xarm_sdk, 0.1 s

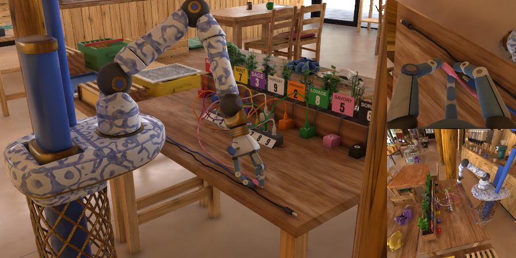R 325 -375 837, -3 -50 -86, 6 86 -50, 21, tips 0 -30 147, 10 7 146, -13 6 147. Base. Camera -482 -1248 1505, 52 77 -38, 82 -57 -4
arm.set_servo_cartesian([324.6, -375.4, 837.2, -149.9, 0.2, 175.8])
arm.set_gripper_position(129)
arm.move_thumb(0.0, -30.2, 146.9)
arm.move_index(10.2, 6.8, 146.0)
arm.move_middle(-12.7, 5.6, 146.7)
base.move(0.0, 0.0, 0.0)

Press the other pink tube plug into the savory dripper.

arm.set_servo_cartesian([326.5, -376.8, 839.4, -139.3, 0.0, 175.9])
arm.set_gripper_position(175)
arm.move_thumb(0.0, -30.0, 147.3)
arm.move_index(14.9, 14.5, 149.1)
arm.move_middle(-14.2, 10.4, 148.4)
base.move(-0.1, 0.2, 0.0)
